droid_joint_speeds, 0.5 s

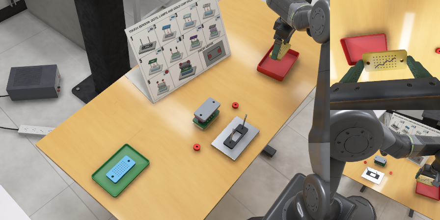R joints 43 48 62 0 71 -48, 464 -460 933, -1 1 -100, -9 100 1, 98. Torso joints 421. Base. Camera 133 565 1863, 40 -45 -80, -75 -66 0

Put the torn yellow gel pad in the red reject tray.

[0.12, 0.42, -0.38, 0.00, -0.05, -0.13, 0.15, 0.000, 0.000, 0.000, 0.000]
